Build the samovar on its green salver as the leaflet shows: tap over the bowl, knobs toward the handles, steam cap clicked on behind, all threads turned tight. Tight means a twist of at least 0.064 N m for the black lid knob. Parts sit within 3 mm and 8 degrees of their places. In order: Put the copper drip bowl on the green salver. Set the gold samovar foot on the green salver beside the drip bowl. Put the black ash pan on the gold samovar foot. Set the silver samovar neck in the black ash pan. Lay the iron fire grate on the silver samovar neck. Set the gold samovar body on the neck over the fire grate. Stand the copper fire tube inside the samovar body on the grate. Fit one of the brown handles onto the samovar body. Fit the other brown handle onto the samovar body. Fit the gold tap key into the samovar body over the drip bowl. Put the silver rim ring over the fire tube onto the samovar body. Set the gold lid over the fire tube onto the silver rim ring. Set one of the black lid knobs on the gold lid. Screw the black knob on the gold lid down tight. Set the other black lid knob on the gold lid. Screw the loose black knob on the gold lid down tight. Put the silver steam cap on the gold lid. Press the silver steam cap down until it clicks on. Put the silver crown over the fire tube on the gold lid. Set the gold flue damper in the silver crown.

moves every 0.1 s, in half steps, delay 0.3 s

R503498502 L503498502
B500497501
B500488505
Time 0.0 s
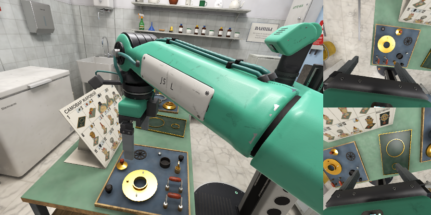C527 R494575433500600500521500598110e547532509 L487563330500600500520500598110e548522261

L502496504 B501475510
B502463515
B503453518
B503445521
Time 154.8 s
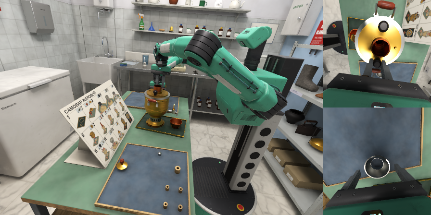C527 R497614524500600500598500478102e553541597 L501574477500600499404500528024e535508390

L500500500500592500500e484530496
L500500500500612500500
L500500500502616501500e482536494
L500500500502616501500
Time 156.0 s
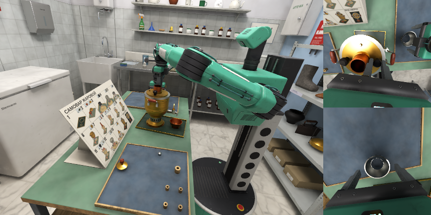C527 R497614524500600500598500478102e553541597 L501574477499600501548500588024e528523387

L504502498500614500500e492526501
L504502498500616500500
L504502498500616500500
L504502498500614500500e492524504
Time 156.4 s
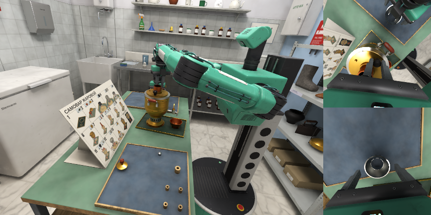C527 R497614524500600500598500478102e553541597 L501574477499600501597500523024e526528387

L502502497500614500500
L502502497500614500500
L502502497500614500500e494520505
L502502497500616500500
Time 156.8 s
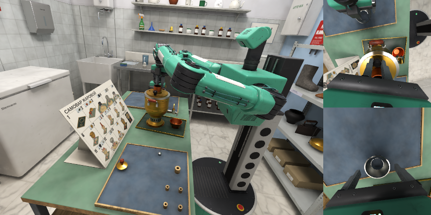C527 R497614524500600500598500478102e553541597 L501574477500600501582500443024e524533387

L502502497500616500500
L501502498500614500500e495516506
L501502498500614500500
L501502498500614500500
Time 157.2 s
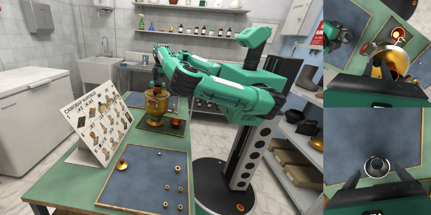C527 R497614524500600500598500478102e553541597 L501574477501600501513501401024e523537388

R501498498 L501502498500608500500
L501502498502568501500e498508503
L501502498502526501500
hold
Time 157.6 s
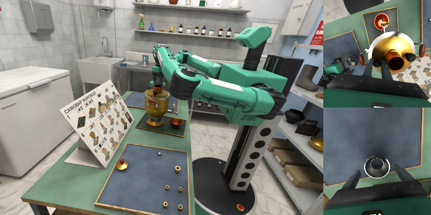C527 R497614524500600500598500478102e553541597 L501574477501600500435500424024e522541389

hold
L501498498500500500500
hold
hold
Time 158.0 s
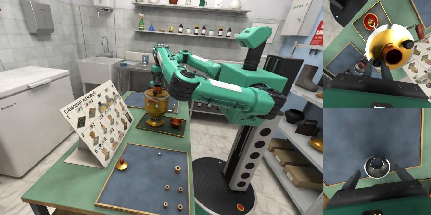C527 R497614524500600500598500478102e553541597 L501574477501600500415500448024e522541389

hold
L502498497500500500510
L502498497500500500507
hold
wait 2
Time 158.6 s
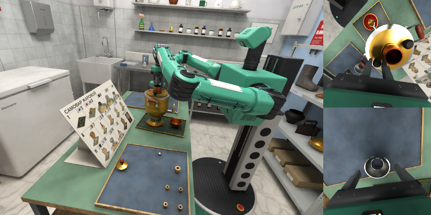C527 R497614524500600500598500478102e553541597 L501574477501600500415501448034e522541389

L503484500
L501468498500498500500
L501462498500476500500e510458500
L502466497502448501500e513446499
L502476497502422501500e511458498
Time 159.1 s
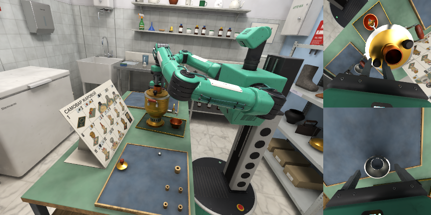C527 R497614524500600500598500478102e553541597 L501574477501600500415501448031e522541389

L501490498500402500500e507476500
L501498498500392500500e504482501
L503500500500388500500
L504498498500388500500e507478500
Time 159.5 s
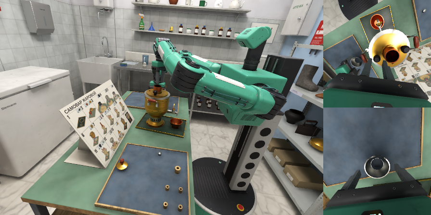C527 R497614524500600500598500478102e553541597 L501567477500600500437501422031e525532388

L502498497499388502500
L502496497499388502500
L502498497500388500500e509476501
L501498498502388501500
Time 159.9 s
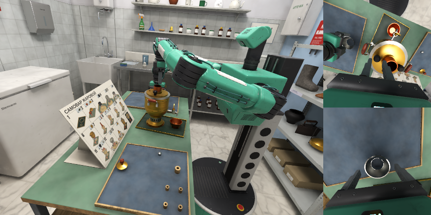C527 R497614524500600500598500478102e553541597 L501567477501600501502501400031e526527388

L502498497499390502500
L504498498500390500500e509478504
L503498500500388500500
L501498498500388500500
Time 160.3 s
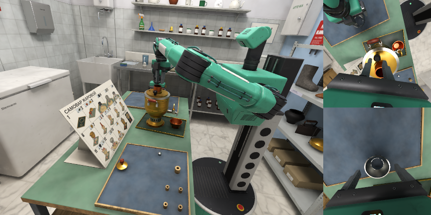C527 R497614524500600500598500478102e553541597 L501567477500600500581500441031e528522388

L502498497500388500500
L502498497500388500500
L504498498500388500500e511476505
L504498498500390500500
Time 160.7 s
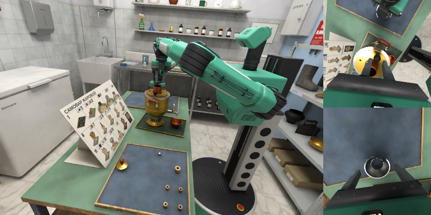C527 R497614524500600500598500478102e553541597 L501567477500600500600500508031e530517388

L504498498499390502500e516470509
L502498497500388500500
L501496498502388501500e517468510
L501498498502388501500
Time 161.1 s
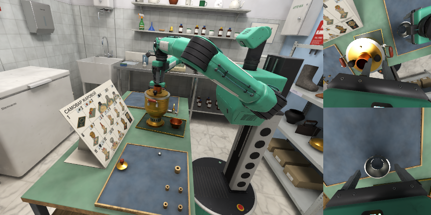C527 R497614524500600500598500478102e553541597 L501567477500600500554500584031e533512389

L504500498500388500500e519468514
L504510498500390500500
L501520498500390500500e517474517
L502526497500388500500e518474520
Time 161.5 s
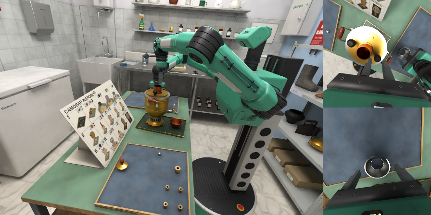C527 R497614524500600500598500478102e553541597 L501567477501600500486500599031e537505391

L502526497499390502500e518474523
L504520498499410502500e513482519
L501514498502436501500e508488516
L501506498502464501500
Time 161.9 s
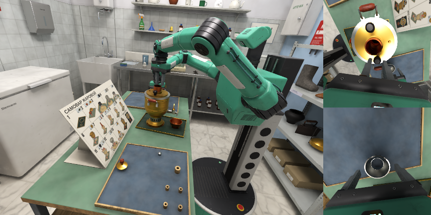C527 R497614524500600500598500478102e553541597 L501570477501600500418501558031e541498394

hold
L502500497500498500500
hold
hold
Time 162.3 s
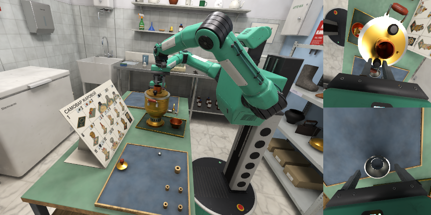C527 R497614524500600500598500478102e552541597 L501574477500600500400500501031e544494397

hold
L503498500500500500490
hold
hold
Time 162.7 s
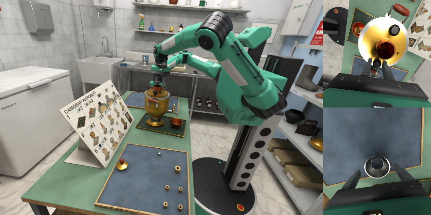C527 R497614524500600500598500478102e552541597 L501575477500600500400500500031e544494397

hold
L501498498500516500496
L501498498500556500500
L501498498500590500500e474534481
L501498498500604500500
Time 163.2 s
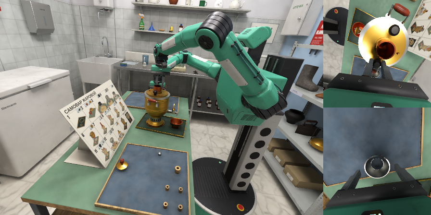C527 R497614524500600500598500478102e552541597 L501575477500600500400500500024e544494397

L501498498500606500500e474538481
L501498498500608500500
L503498500500608500500e476538485
L503498500500606500500
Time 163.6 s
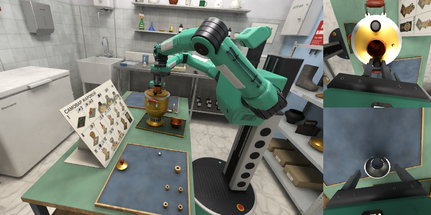C527 R497614524500600500598500478102e553541597 L501575477500600500410500544024e540500394

L503498500500606500500e480536490
L503498500500606500500
L503498500500606500500e483534493
L503498500500606500500
